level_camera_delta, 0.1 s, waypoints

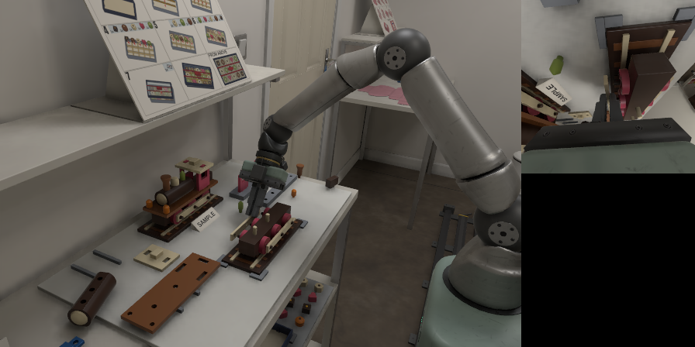R 2 529 895, -26 82 -51, 89 0 -46, 5. Base. Camera 591, 2 43 90, 100 -4 0

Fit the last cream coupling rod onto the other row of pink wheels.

R505500499500502500495 B500499500
